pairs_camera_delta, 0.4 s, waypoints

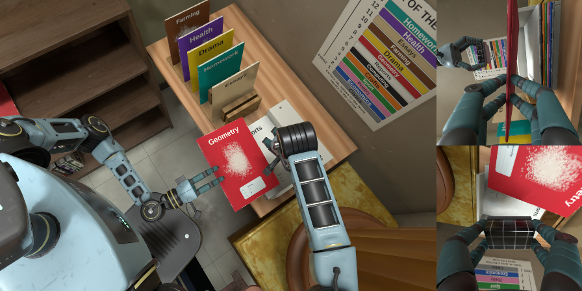R 189 13 738, 15 11 98, -75 -64 18, 67, tips 19 -41 132, 19 42 132, -19 42 132, -19 -41 132. L -4 91 815, 86 -47 17, -10 17 98, 0, tips 19 8 130, 19 -8 131, -19 -9 131, -19 7 130. Base. Camera 1724, 3 -31 -95

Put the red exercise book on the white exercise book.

R: position x=+0 y=+0 z=+0 grip=-15 thumb thumb_x=+0 thumb_y=+18 thumb_z=-1 index index_x=-1 index_y=-31 index_z=-5 middle middle_x=-1 middle_y=-31 middle_z=-5 ring ring_x=-1 ring_y=+31 ring_z=-6 | L: position x=+79 y=-30 z=+12 rotation rx=-8.1 ry=+3.4 rz=-5.2 grip=+1 thumb thumb_x=+0 thumb_y=-19 thumb_z=-9 index index_x=+0 index_y=+31 index_z=-22 middle middle_x=+0 middle_y=+33 middle_z=-23 ring ring_x=+0 ring_y=-30 ring_z=-20 | base forward=+0 left=+0 turn_left=+0.0
